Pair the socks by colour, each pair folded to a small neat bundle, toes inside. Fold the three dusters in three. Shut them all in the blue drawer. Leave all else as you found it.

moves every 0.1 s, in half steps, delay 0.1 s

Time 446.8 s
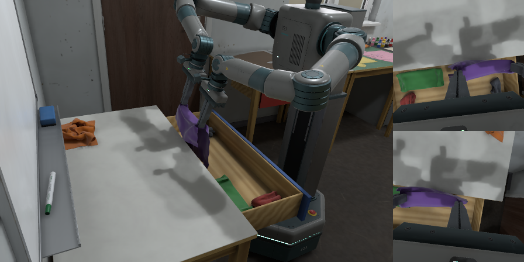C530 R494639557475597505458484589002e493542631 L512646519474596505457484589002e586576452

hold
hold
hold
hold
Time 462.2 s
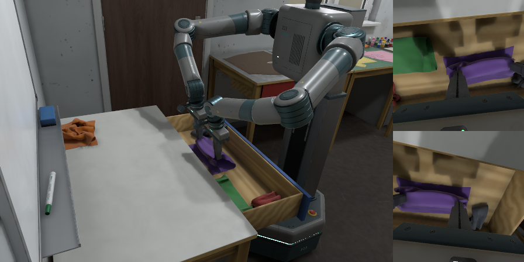C530 R516687567509599512455493589002e492575629 L535689529509599512455494589002e582595461

R527476512489500530500 L524482511489500530500e521490478
R527476512490500528500 L523482512489500530500
R527478514490500528500e500482489 L523480512489500530500
R527476512489498530500e500484485 L523480512489500530500
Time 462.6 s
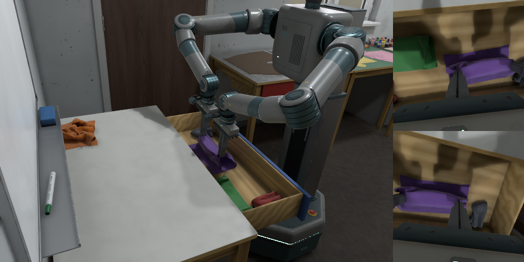C530 R520683569493600506456491589002e491571629 L539687531493600505456492589002e585594458

R527476512489498530500 L525480513489498530500
R527476512489498530500 L526480511489498530500
R527476512489498530500 L527480514489498530500
R527478514488498532500 L527482514488498532500
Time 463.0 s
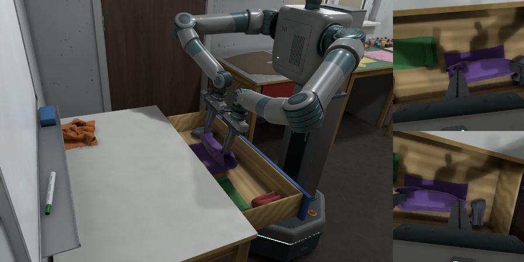C530 R524680571476597499457490590002e492570626 L543684532476597499457490590002e587597457

R528480515488498532500 L528484515488498532500e511534509
R530482516490498533500 L530488516488498532500e511542514
R537484516489498535500 L532490516489496535500e511550520
R540488518488496536500 L538494519488496536500e512564527
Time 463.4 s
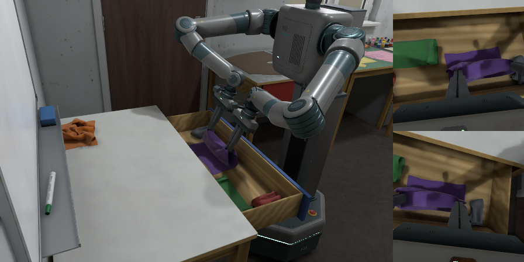C530 R528677573460591493457488590002e494575619 L547682535460591492458489590002e589603459

R540490518488496536500 L538494519488496536500e513568530
R535490515491496531500 L534494517491496531500e512562532
R524492511493498521500 L525496513493496521500e507544523
hold
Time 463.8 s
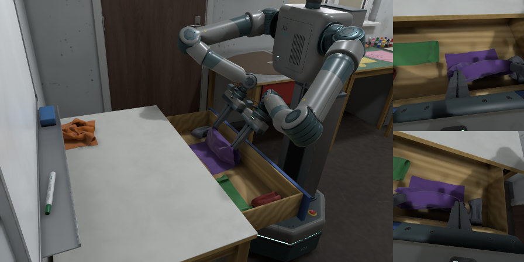C530 R534676576445583487457486589002e499584609 L552681537445582487458486590002e591613463

R507498503
R504500502499500502500 L501500503499500502500
hold
hold
